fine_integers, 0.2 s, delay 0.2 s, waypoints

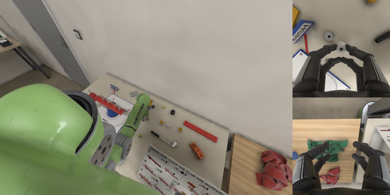R 110 -549 243, 0 0 -100, 0 100 0, 60, tips 18 -38 146, 18 38 146, -18 38 146, -18 -38 146. L 441 266 55, 0 0 -100, -65 -76 0, 15, tips 18 15 146, 18 -16 146, -18 -6 142, -18 6 142. Base. Camera 92 38 871, 53 31 -79, 51 -86 0
11040,-54893,24310,3,31413,-12,5956,1842,-3782,14637,1842,3774,14618,-1842,3775,14618,-1842,-3785,14647,44055,26646,5537,29448,-10884,56,1510,1836,1494,14622,1842,-1616,14591,-1842,-562,14222,-1842,558,14222,0,0,0

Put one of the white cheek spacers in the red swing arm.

11041,-54921,24281,3,31422,-5,5917,1842,-3764,14644,1842,3806,14622,-1842,3806,14622,-1842,-3806,14622,44101,26583,5515,29448,-10883,25,42,1841,-10,13998,1842,568,13676,-1842,450,13628,-1842,-455,13628,2151,-155,2
